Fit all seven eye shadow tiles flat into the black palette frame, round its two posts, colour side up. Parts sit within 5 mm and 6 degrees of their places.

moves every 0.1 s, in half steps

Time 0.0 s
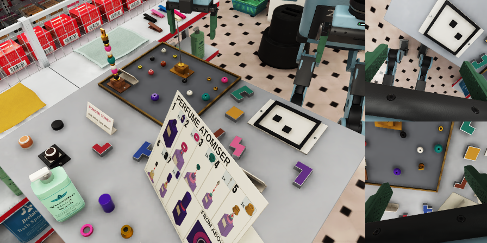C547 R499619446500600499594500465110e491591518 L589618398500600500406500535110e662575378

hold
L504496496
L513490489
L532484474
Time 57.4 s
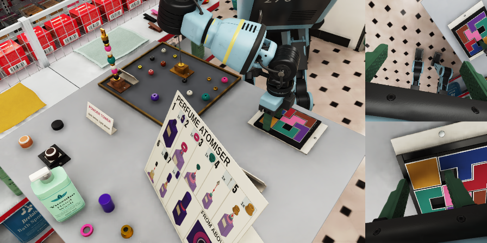C547 R556672406500600500566500575054e489597440 L618611406500600500400500504110e685575437

R500436498
R500414498e494448506
R500404500
R500408502
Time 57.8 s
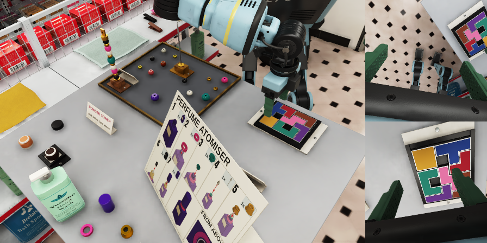C547 R556654406500600500566500575075e488587441 L618611406500600500400500504110e685574437

R500444502
hold
R500500500
hold
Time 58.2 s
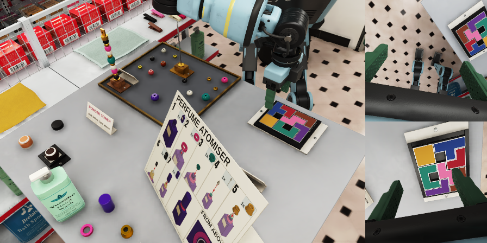C547 R555649406500600500566500575075e487584442 L618611406500600500400500504110e685574437

hold
hold
hold
hold
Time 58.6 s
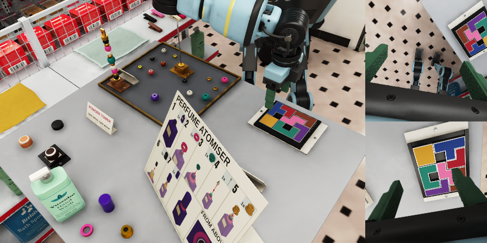C547 R555649406500600500566500575075e487584442 L618611406500600500400500504110e685574437

hold
hold
hold
hold
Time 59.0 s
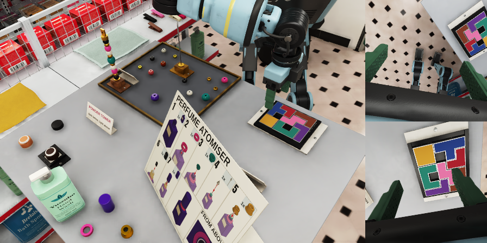C547 R555649406500600500566500575075e487584442 L618611406500600500400500504110e685574437

done
